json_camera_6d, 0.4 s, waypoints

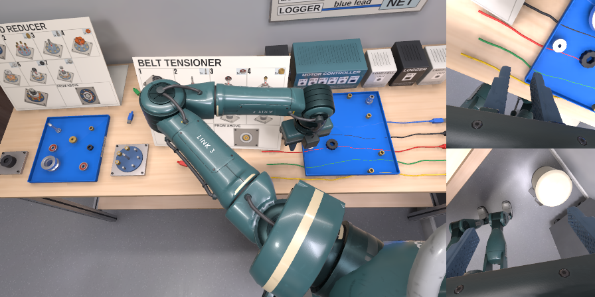R 777 159 433, 10 39 92, 85 45 -28, 110. L 207 -11 710, 9 39 92, 97 -24 1, 26. Base. Camera 790, -10 -39 -92
{"right": {"position": [0.777, 0.159, 0.433], "rotation": [0.523, -0.804, 0.282, 0.847, 0.452, -0.281], "gripper": 0.110}, "left": {"position": [0.207, -0.011, 0.710], "rotation": [-0.225, -0.889, 0.398, 0.970, -0.242, 0.007], "gripper": 0.026}, "base": [0.000, 0.000, 0.000]}

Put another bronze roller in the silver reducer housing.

{"right": {"position": [0.778, 0.159, 0.433], "rotation": [0.523, -0.804, 0.282, 0.847, 0.453, -0.279], "gripper": 0.110}, "left": {"position": [0.354, 0.013, 0.698], "rotation": [-0.032, -0.920, 0.391, 0.994, -0.069, -0.080], "gripper": 0.026}, "base": [0.000, 0.000, 0.000]}
